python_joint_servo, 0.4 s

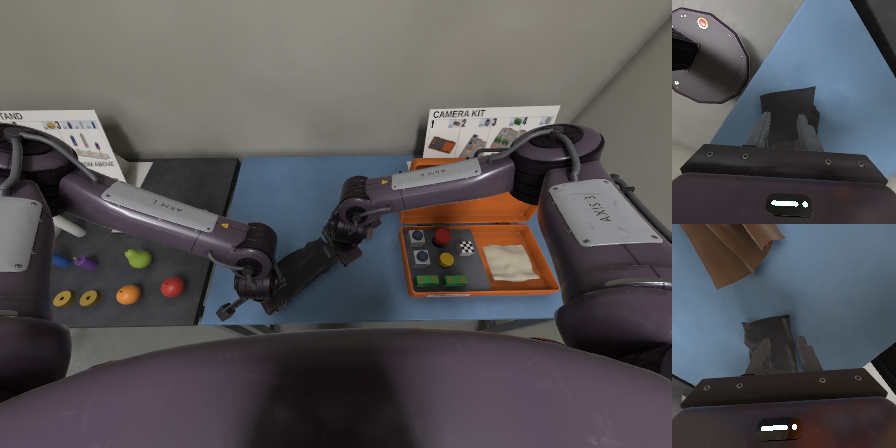R joints 81 21 -113 101 -56 -21 44, 419 -20 83, 16 12 -98, -83 -52 -20, 38. L joints 89 30 -130 125 -63 -32 123, 313 159 84, 17 12 -98, 83 51 20, 38. Torso joints 882. Base. Head -3 58. Camera 125 -3 727, 52 -3 -85, -5 -100 0
right.servo_j([1.419, 0.365, -1.977, 1.766, -0.986, -0.367, 0.775])
right.gripper.move(0.038)
left.servo_j([1.559, 0.520, -2.272, 2.181, -1.098, -0.563, 2.154])
left.gripper.move(0.038)
torso.move(0.882)
base.move(0.000, 0.000, 0.000)
head.move(-0.049, 1.019)

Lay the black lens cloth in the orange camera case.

right.servo_j([1.447, 0.289, -1.916, 1.666, -1.160, -0.210, 0.894])
right.gripper.move(0.043)
left.servo_j([1.569, 0.766, -2.166, 2.175, -1.082, -0.398, 1.786])
left.gripper.move(0.043)
torso.move(0.884)
head.move(-0.049, 1.018)
